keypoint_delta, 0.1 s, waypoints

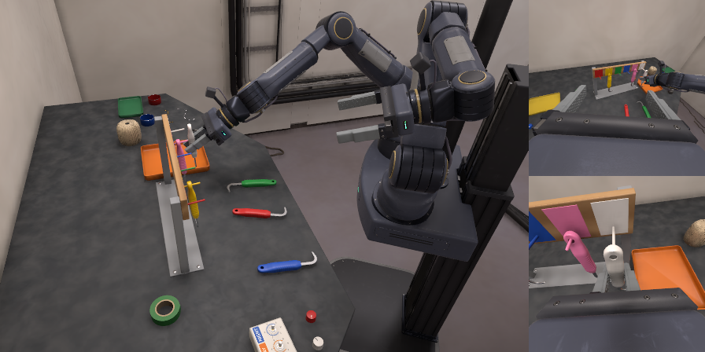R -191 627 925, -78 57 -26, -30 2 95, 23. L 165 380 666, -93 33 16, 16 -3 99, 110. Camera 764, 2 62 79, 100 -3 0

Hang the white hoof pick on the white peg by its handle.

R498499500495502522509501478 L500500500500500501500500501
